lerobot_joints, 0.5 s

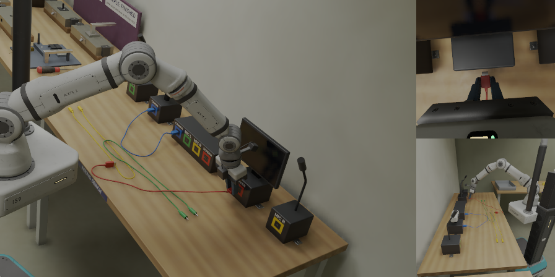R joints -45 53 77 14 34 -38, 543 525 55, 10 30 -95, 95 -31 1, 20. Torso joints 513. Base. Camera 1145 -765 1027, -43 76 -49, 79 58 20
{"j1.pos": -44.9, "j2.pos": 52.7, "j3.pos": 77.2, "j4.pos": 14.4, "j5.pos": 34.3, "j6.pos": -38.2, "grip.pos": 18, "t1.pos": 512.6, "forward.pos": 0.0, "left.pos": 0.0, "turn_left.pos": 0.0}

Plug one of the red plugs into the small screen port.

{"j1.pos": -45.4, "j2.pos": 54.5, "j3.pos": 73.6, "j4.pos": 13.5, "j5.pos": 36.0, "j6.pos": -36.7, "grip.pos": 9, "t1.pos": 512.6, "forward.pos": 0.1, "left.pos": 0.0, "turn_left.pos": 0.0}
